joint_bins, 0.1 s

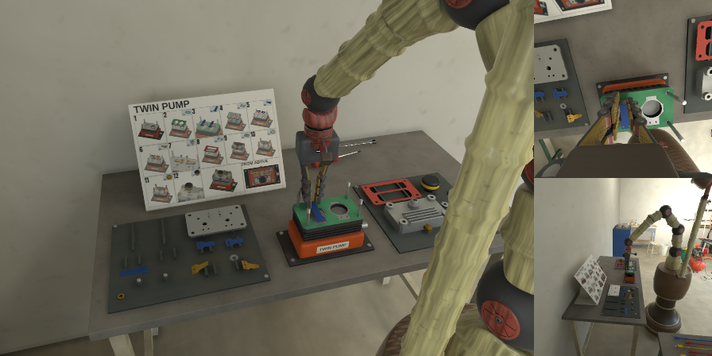R joints -20 7 30 99 0 44 19, 517 179 933, -1 0 -100, 1 -100 0, 14. Torso joints 175. Base. Camera -275 417 1582, 80 -12 -59, -15 -99 0

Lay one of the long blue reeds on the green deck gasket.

128 128 128 128 128 127 128 22 128 128 128 128
